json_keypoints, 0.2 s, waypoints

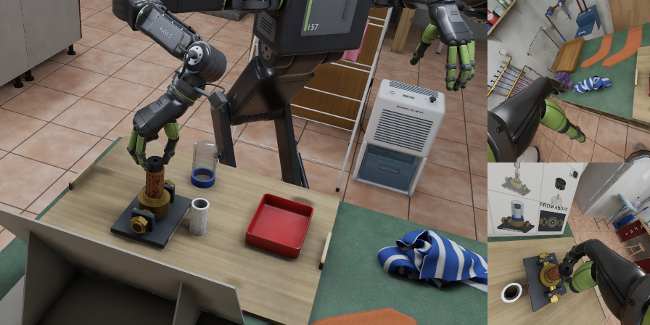R 398 -578 167, 2 2 -100, 4 -100 -2, 24, tips 16 28 124, 24 68 126, 6 66 126, -10 41 58, -21 40 53. L 504 -12 364, 0 0 -100, -100 0 0, 96, tips 15 12 123, 21 -106 124, 4 -106 125, -13 -107 122, -28 -104 102. Base. Camera 1205 -846 777, -71 41 -57, 42 90 12
{"right": {"points": [395.7, -580.2, 287.0, 396.8, -555.6, 167.5, 398.5, -599.6, 166.6], "thumb": [16.2, 27.7, 124.0], "index": [24.3, 67.6, 125.9], "middle": [6.0, 66.0, 125.7], "ring": [-9.7, 41.0, 58.0], "little": [-21.3, 40.5, 52.7]}, "left": {"points": [504.8, -12.6, 483.6, 446.5, -12.3, 363.7, 562.5, -12.3, 363.4], "thumb": [15.0, 12.0, 123.1], "index": [21.1, -105.6, 124.2], "middle": [4.0, -106.2, 125.3], "ring": [-12.6, -106.9, 121.5], "little": [-28.1, -104.4, 102.2]}, "base": [0.0, 0.0, 0.000]}

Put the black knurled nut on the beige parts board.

{"right": {"points": [395.9, -577.4, 288.3, 390.7, -561.5, 168.6, 405.7, -586.5, 168.2], "thumb": [16.8, 49.3, 117.1], "index": [21.6, 52.4, 121.6], "middle": [5.7, 54.1, 120.9], "ring": [-9.8, 41.6, 56.9], "little": [-21.3, 41.4, 51.0]}, "left": {"points": [505.1, -12.2, 483.5, 446.7, -11.9, 363.7, 562.7, -11.9, 363.3]}, "base": [0.0, 0.1, 0.000]}
